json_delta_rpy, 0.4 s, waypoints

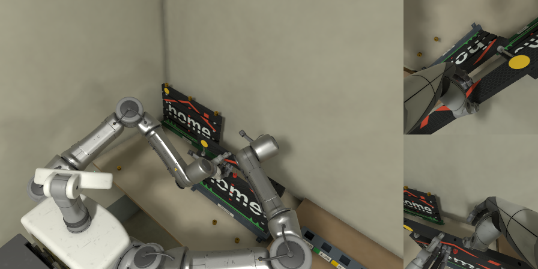R 674 -251 432, 7 45 -89, 99 -14 0, 39, tips 14 23 134, 25 79 135, 7 79 135, -11 43 71. L 665 -165 342, 99 -15 0, 0 0 100, 40, tips 14 -22 134, 25 -78 135, 6 -79 135, -11 -79 131. Base. Camera -131 -519 1270, 62 39 -68, 56 -83 4

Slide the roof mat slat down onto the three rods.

{"right": {"position": {"x": -7.2, "y": 33.2, "z": -0.3}, "rotation": {"roll": 0.1, "pitch": 0.1, "yaw": 0.2}, "thumb": {"thumb_x": -0.4, "thumb_y": 0.1, "thumb_z": 0.2}, "index": {"index_x": 0.1, "index_y": 0.2, "index_z": 0.0}, "middle": {"middle_x": 0.0, "middle_y": 0.8, "middle_z": -0.1}, "ring": {"ring_x": 0.0, "ring_y": 0.0, "ring_z": 0.8}}, "left": {"position": {"x": -0.1, "y": 0.1, "z": 0.5}, "rotation": {"roll": -0.2, "pitch": 0.0, "yaw": 0.0}, "grip": 0.25, "thumb": {"thumb_x": 0.0, "thumb_y": -36.0, "thumb_z": -12.0}, "index": {"index_x": -1.8, "index_y": 19.9, "index_z": -5.1}, "middle": {"middle_x": 0.1, "middle_y": 11.3, "middle_z": -4.2}, "ring": {"ring_x": 0.0, "ring_y": 6.2, "ring_z": -1.1}}, "base": {"forward": 0.0, "left": 0.1, "turn_left": 0.0}}
